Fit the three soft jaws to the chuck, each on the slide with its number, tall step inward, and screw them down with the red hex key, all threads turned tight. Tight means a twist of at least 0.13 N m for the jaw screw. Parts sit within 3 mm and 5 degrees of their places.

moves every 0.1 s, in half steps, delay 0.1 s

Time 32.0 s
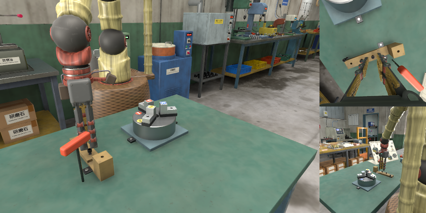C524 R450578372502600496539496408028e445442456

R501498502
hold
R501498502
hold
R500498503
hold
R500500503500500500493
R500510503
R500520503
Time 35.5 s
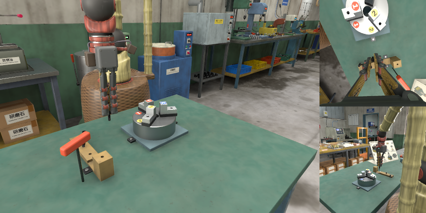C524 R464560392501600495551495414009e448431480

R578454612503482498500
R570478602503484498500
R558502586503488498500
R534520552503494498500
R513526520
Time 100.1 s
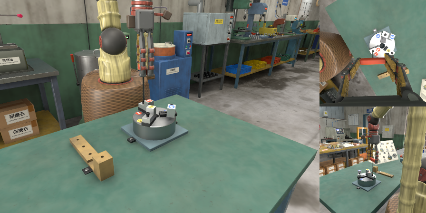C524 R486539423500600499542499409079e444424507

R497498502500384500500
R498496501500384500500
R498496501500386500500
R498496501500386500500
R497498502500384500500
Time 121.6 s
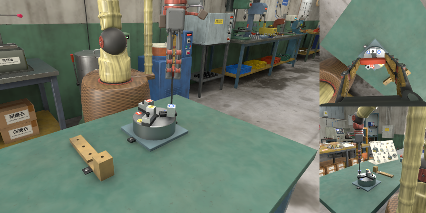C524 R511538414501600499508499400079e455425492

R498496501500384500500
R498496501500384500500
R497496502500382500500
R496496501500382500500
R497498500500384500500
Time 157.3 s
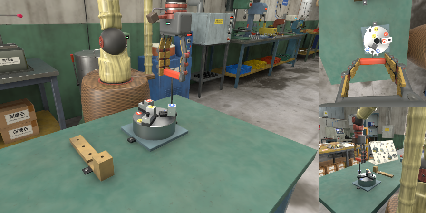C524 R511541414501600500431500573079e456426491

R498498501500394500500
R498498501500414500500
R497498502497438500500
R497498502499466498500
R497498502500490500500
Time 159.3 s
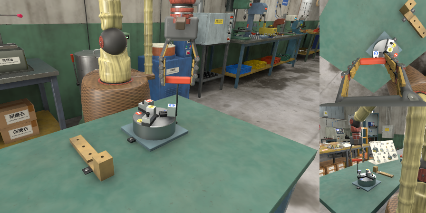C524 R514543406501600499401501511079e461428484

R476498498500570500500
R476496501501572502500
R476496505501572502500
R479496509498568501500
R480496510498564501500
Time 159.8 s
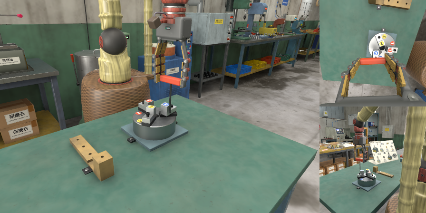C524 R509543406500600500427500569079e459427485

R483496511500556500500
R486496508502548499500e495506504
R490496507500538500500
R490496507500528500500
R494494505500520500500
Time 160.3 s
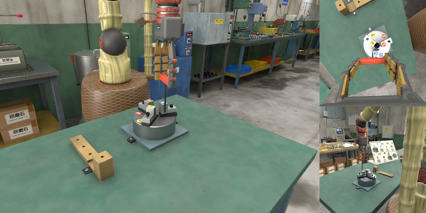C524 R505543408501600500469500595079e456428488

R495496506500516500500
R496498505500512500500
R495498504500508500500
hold
hold
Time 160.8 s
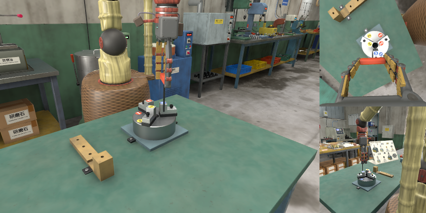C524 R504543409500600500483500599079e456427489

hold
R500490497500478500500
R504486495500454500500
R509480496500426500500
R514476499500404500500
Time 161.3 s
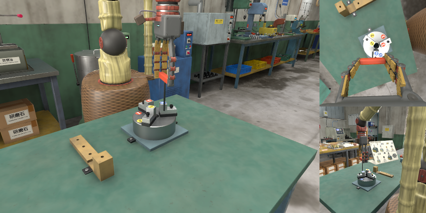C524 R505542408500600500461500592079e456427489

R518476504500392500500
R518480511500388500500
R516486521499386498500
R512490526500388497500
R504496525502400499500
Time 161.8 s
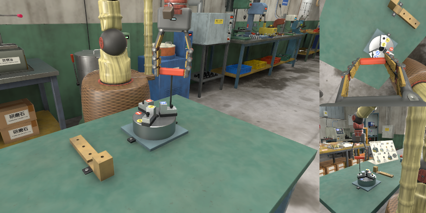C524 R510538411500600499401500513079e456427490

R502498519500420500500
R498498511500454500500
R498496504500484500500
hold
hold
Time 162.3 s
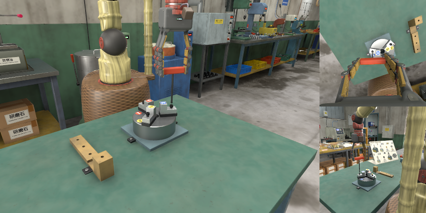C524 R511538414500600499407500464079e455426493

R497502502
R496506505
R498506504
R497504502500502500500
R497500502500516500500
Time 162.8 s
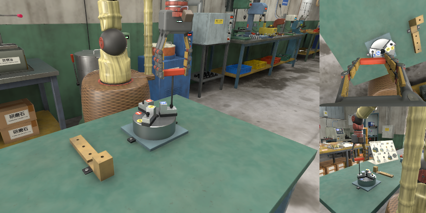C524 R511539414500600499406500465079e456426492

R497498502500534500500
R495498504500550500500
R496498501502562499500
R496498498502568499500
R499498498500568500500
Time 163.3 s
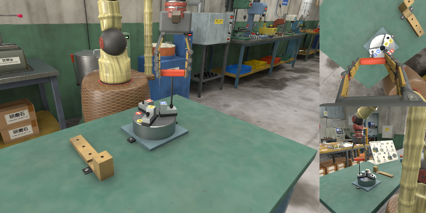C524 R511540414501600499400501507079e456426492

R500500500498568501500
R500500503498566501500
R498498501500566500500
R497498502499564498500
R497500502499556498500
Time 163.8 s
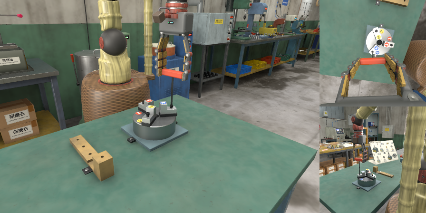C524 R511540414500600500424500565079e456427491

R497500502499546498500
R496498501500528500500
hold
hold
hold
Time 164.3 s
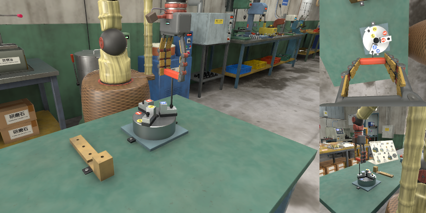C524 R511540414501600500445500584079e456427491

R498498501500524500500
R498500501500552500500
R498500501500582500500
R497500502500606500500
R497500502500616500500
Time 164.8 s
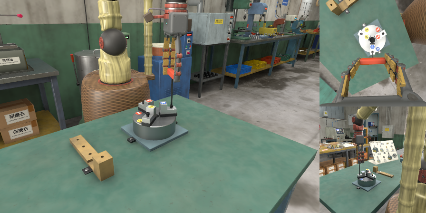C524 R511541414501600500489500599079e456427491

R497500502500618500500
R497500502500618500500
R497500502500616500500
R497500502502616499500
R497500502502618499500
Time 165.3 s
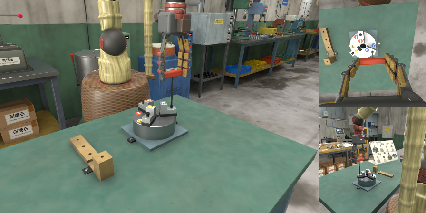C524 R511541414501600500584499554079e456426492

R497500502500618500500
R497500502500618500500
R497500502500618500500
R497500502500618500500
R498500501500616500500
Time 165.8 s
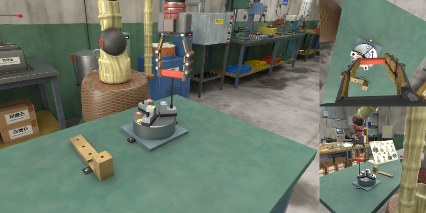C524 R511541414502600499586498448079e456426492

R498500501500616500500
R497500502500618500500
R497500502499618498500
R497500502500618500500
R498500501500614500500
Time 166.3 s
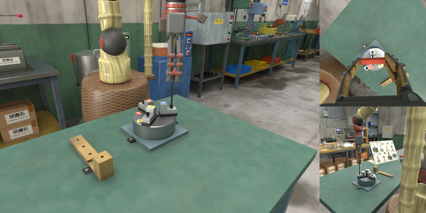C524 R511541414501600498492498400079e456426492

R498500501500592500500
R497498500500566500500
R496490501500536500500
R496484501500508500500
R497482502500476500500
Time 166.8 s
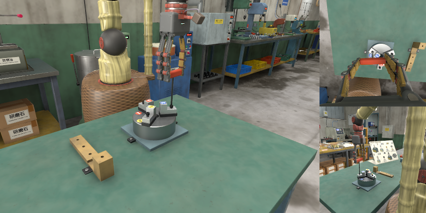C524 R511540414500600499434499425079e456426492

R498490501500448500500
R498496501500418500500
R498498501500396500500
R498496501500386500500
R497496502499384498500
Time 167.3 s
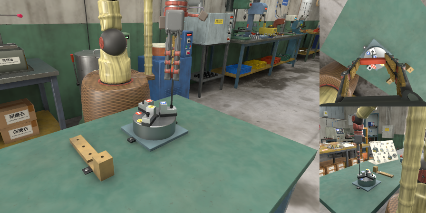C524 R511539414500600498497498400079e456426493

R496496501499384498500
R496496501500384500500
R498496501501384502500
R498498501500384500500
R498496501500382500500
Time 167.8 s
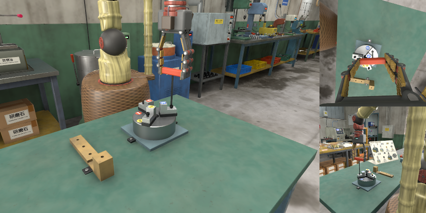C524 R511539414501600499588498452079e455426493

R497496502500382500500
R497496502500384500500
R496496501500384500500
R497496500500382500500
R498496501499382498500
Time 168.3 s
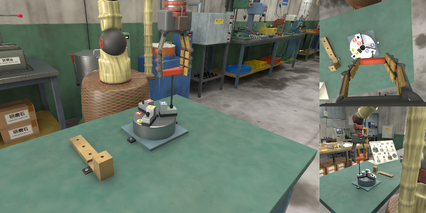C524 R511539414501600500582499558079e456426492

R497496502499384498500
R497496502498384501500
R497498502498382501500
R498498501500382500500
R497496500500384500500
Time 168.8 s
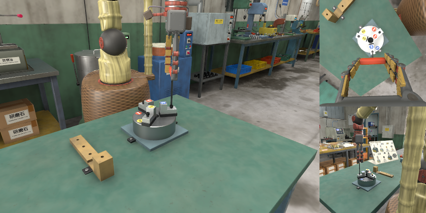C524 R511539414500600500484500599079e456426492

R497496500500384500500
R497496502500382500500
R497496502500386500500
R497496502499408498500
R498498501499434498500
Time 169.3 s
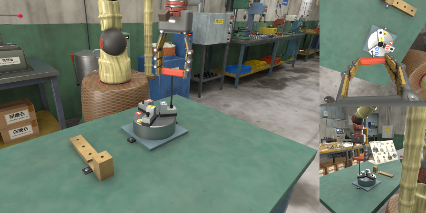C524 R511539414500600500406500533079e456426492

R498504501500464500500
R498510501
hold
hold
R496498501499524498500
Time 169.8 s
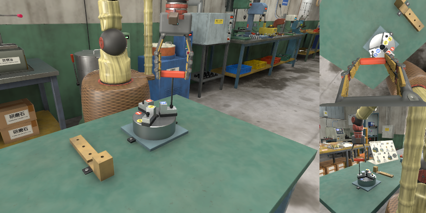C524 R511541414500600499401500511079e457426491

R496498501499552498500
R497500502500582500500
R498500501500606500500
R498500501500616500500
R497500500500616500500
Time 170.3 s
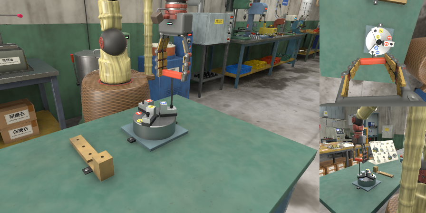C524 R511541414500600500431500572079e456426491

R496500501502616499500
R496500501499618498500
R497500502500618500500
R498500501500618500500
R498500501500618500500
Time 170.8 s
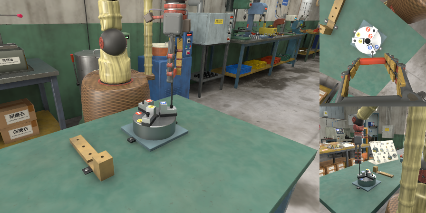C524 R511541414501600500534499594079e456426491

R497500502500616500500
R497500502499616498500
R497500502499618498500
R497500502500618500500
R498500501500616500500
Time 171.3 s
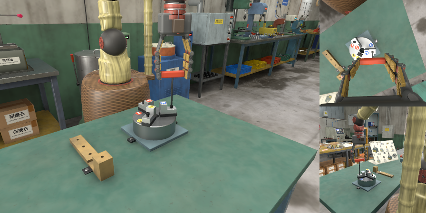C524 R511541414502600499599498511079e456426492

R497500502500616500500
R497500502499618498500
R497500502499618498500
R497500502500618500500
R498500501500616500500
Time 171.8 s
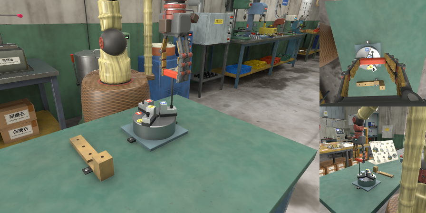C524 R511541414502600498554498416079e456426492

R498498501500616500500
R497498502500618500500
R497500502500614500500
R497500502500592500500
R497498502500566500500
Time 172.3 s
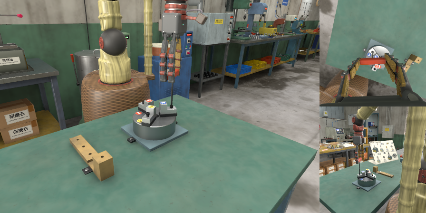C524 R511541414501600499452499412079e456426492

R497490502500536500500
R498484501500508500500
R498484501500476500500
R497492502500448500500
R497496502500418500500
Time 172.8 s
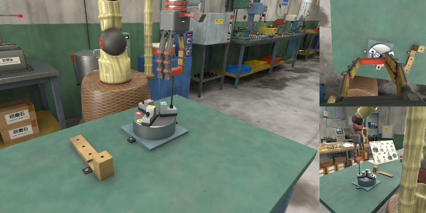C524 R511539414500600499444499417079e456426492

R498496501500394500500
R498496501499386498500
R496496501499384498500
R496496501500384500500
R497496502500384500500
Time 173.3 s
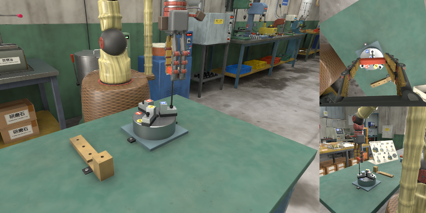C524 R511539414501600498540498408079e455426493

R498496501500382500500
R497496502498382501500
R497496502498384501500
R497496502500384500500
R497496500500382500500
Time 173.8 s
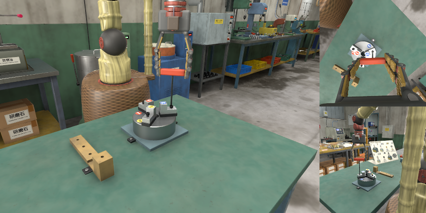C524 R511539414501600499600498495079e455426493

R497498500500382500500
R498498501500384500500
R497496502500384500500
R497496502500382500500
R496496501500382500500
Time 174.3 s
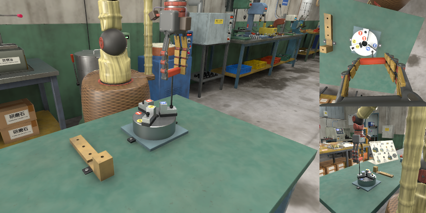C524 R511539414501600500549499587079e456426492

R497496500498384501500
R498496501499384498500
R500496503500382500500
R497498502500382500500
R498498501500384500500
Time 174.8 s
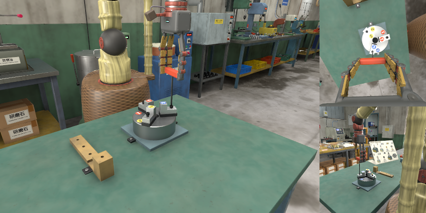C524 R511539414500600500443500582079e456426492

R497496500500388500500
R497496500499408498500
R497498502499434498500
R497504502500464500500
R497508502
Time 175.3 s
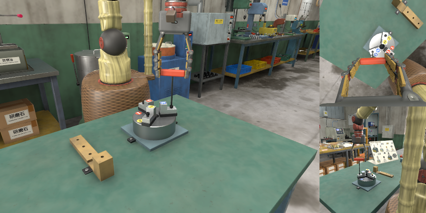C524 R511540414500600499401500513079e456426492

R498506501500498500500
hold
hold
R497498502500524500500
R497498502500554500500
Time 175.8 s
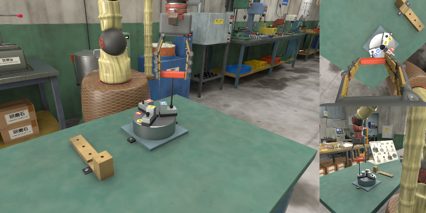C524 R511541414500600499401500513079e457426491

R496500501500584500500
R496500501500604500500
R496500501500614500500
R497500502500618500500
R497500502500618500500
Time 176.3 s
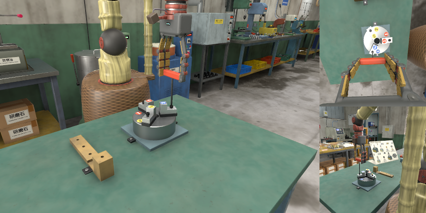C524 R511541414500600500448500585079e456426491

R498500501500616500500
R497500500500616500500
R496500501500618500500
R496500501499618498500
R497500502499618498500
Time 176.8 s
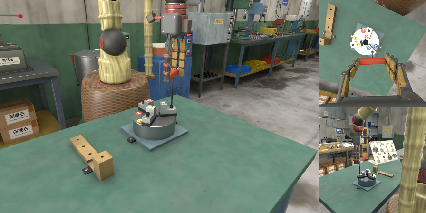C524 R511541414501600500554499584079e456426491

R497500502500618500500
R498500501500616500500
R497500502500616500500
R497500502500618500500
R497500502499618498500
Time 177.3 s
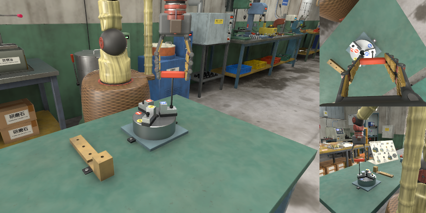C524 R511541414502600499599498490079e456426491

R497500502500616500500
R497500502500616500500
R497500502500618500500
R497500502500618500500
R497500502500618500500
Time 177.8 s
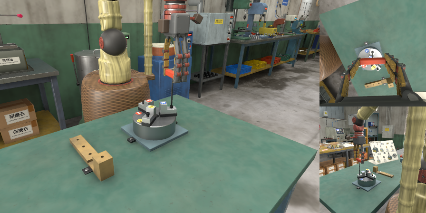C524 R511541414501600498535498406079e456426492

R498500501500616500500
R498500501500612500500
R498500501500592500500
R497498502500568500500
R497490502500536500500
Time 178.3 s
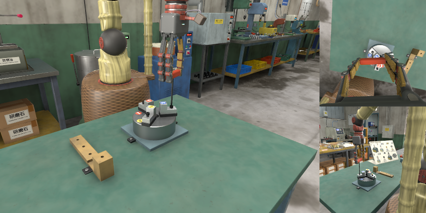C524 R511541414500600498442499419079e456426491

R496484501500508500500
R497484502500476500500
R498490501500448500500
R498494501500418500500
R497496500500396500500
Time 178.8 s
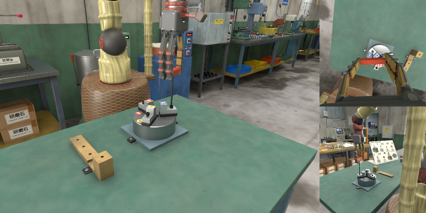C524 R511539414500600498457499410079e456426492

R496498501500386500500
R497496502500384500500
R498496501500384500500
R498496501500384500500
R497496502500382500500
